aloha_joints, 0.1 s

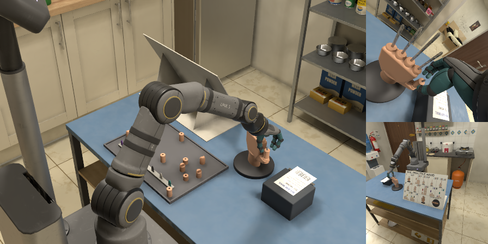R joints -14 33 -16 92 -8 19 27, 616 -6 128, 3 1 -100, 96 -29 3, 29, tips 13 18 104, 20 60 105, 5 60 105. Torso joints 575. Base. Camera -356 -737 1111, 52 61 -59, 76 -65 0
[-0.244, 0.584, -0.286, 1.598, -0.137, 0.334, 0.470, 0.36, 0.013, 0.018, 0.104, 0.020, 0.060, 0.105, 0.005, 0.060, 0.105, 0.575, 0.000, 0.000, 0.000]

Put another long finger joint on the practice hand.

[-0.245, 0.511, -0.286, 1.613, -0.141, 0.390, 0.453, 0.36, 0.013, 0.019, 0.104, 0.020, 0.060, 0.105, 0.005, 0.059, 0.105, 0.575, 0.000, 0.000, 0.000]
